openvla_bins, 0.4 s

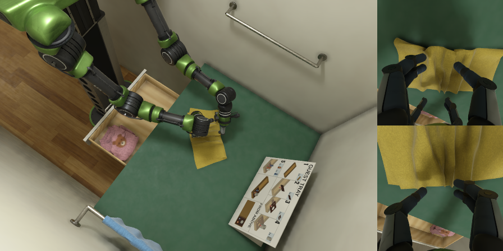R 31 14 1384, -8 34 94, 12 94 -33, 52, tips 0 -35 145, 12 34 147, -12 34 147. L 165 1 1399, -9 32 94, 13 94 -31, 53, tips 0 36 145, 12 -35 147, -12 -35 146. Base. Camera 2170, 9 -33 -94

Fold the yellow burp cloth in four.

124 96 138 131 124 126 78 128 128 128 128 128 129 128 128 129 123 97 137 128 128 128 77 128 124 129 128 132 129 128 132 128 128 128 128
